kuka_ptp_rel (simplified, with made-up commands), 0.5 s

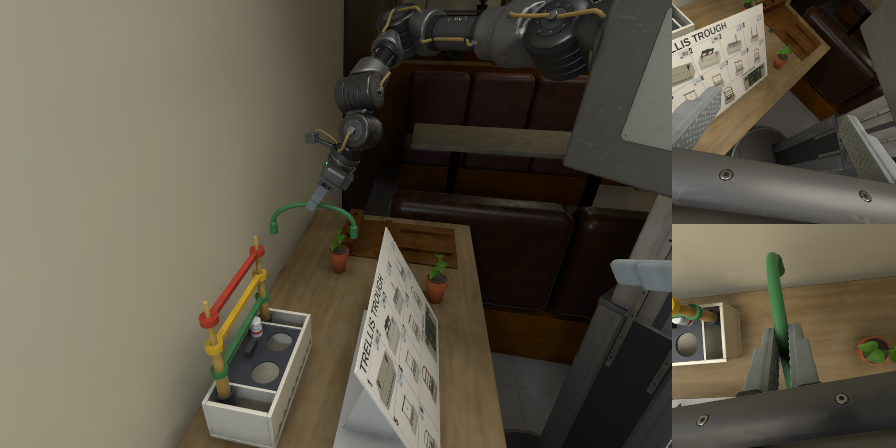R joints 35 92 -64 123 -48 -42 -31, 372 -591 297, 41 -33 -85, -62 -78 1, 11. L joints 71 38 -54 126 -65 27 -91, 358 52 517, -36 -76 -54, -93 26 25, 110. Torso joints 918. Camera 768 121 695, -48 -73 -49, -84 54 0

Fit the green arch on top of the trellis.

R: PTP_REL {A1 6.66, A2 -3.52, A3 8.78, A4 -7.25, A5 -3.58, A6 19.45, A7 -30.22}
R: GRIP(0.0)
